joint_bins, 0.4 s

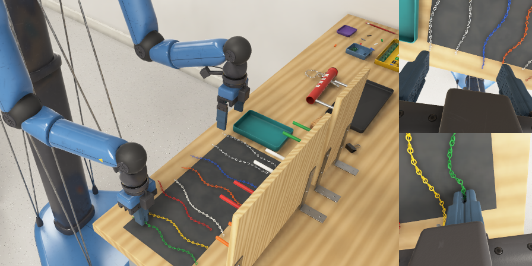R joints -9 -1 92 -1 -87 15, 438 -166 876, 6 0 -100, -11 -99 0, 5. L joints -2 12 102 0 -114 2, 498 199 1018, 0 0 -100, 0 -100 0, 94. Torso joints 831. Camera 918 -671 1797, -39 64 -66, 84 54 3

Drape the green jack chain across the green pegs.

127 124 167 120 123 128 1 175 129 127 128 128 81 255 128
